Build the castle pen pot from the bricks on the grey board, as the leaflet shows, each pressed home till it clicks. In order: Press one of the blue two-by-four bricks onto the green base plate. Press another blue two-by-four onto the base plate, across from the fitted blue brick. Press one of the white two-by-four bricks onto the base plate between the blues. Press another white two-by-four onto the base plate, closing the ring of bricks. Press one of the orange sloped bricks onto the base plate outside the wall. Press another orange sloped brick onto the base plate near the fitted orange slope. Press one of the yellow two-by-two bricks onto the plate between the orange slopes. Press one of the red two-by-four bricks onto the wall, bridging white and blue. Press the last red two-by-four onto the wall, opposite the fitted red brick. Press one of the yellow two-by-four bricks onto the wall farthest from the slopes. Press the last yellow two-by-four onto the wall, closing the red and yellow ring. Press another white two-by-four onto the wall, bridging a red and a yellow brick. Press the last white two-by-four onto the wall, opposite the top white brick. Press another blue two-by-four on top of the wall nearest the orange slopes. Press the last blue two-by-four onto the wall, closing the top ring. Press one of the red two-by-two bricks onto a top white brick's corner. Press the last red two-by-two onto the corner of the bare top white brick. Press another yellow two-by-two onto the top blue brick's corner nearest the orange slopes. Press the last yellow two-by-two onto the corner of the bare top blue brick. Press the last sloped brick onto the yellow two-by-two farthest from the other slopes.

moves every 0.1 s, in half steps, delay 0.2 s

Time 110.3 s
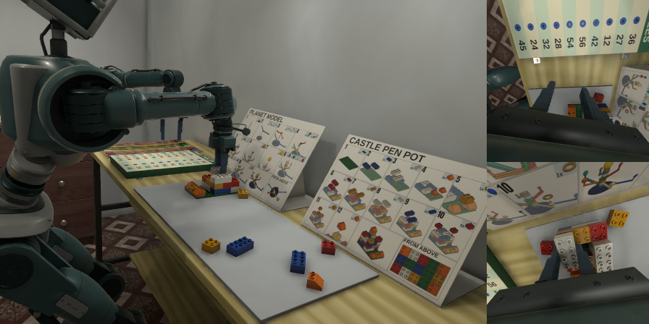C515 R485596557500600499552500415030e484527483 L438574577500600500595500530048e369527608

R497530500
R497540500
R498548499
R498550499
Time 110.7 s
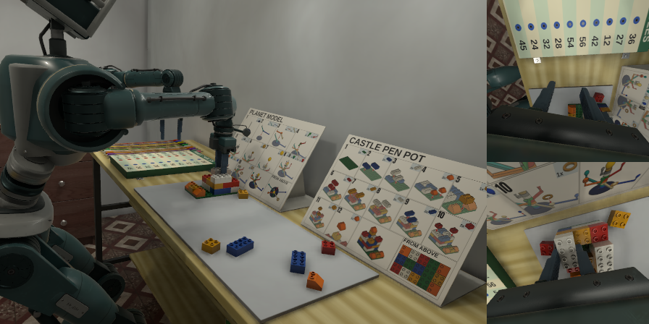C515 R485597557499600499553500415030e483528484 L438574577500600500595500530048e370527608

R503504503500500500500
hold
R502504501
hold
